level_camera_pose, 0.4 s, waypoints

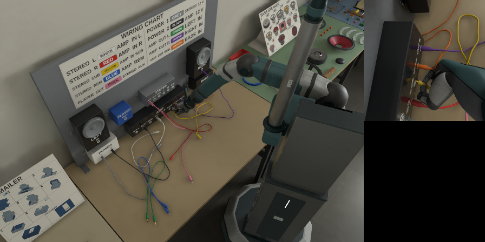R -61 1279 1135, -89 46 2, 43 83 36, 0, tips 17 36 106, 19 56 108, 6 45 63. Base. Camera 1326, 0 77 64, 100 0 0
R485820534411546502543583536000t500500500i500500500m500500500 B500500500

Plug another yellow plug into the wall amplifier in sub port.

R486820532411546502543582536000t501506498i501494497m500500499
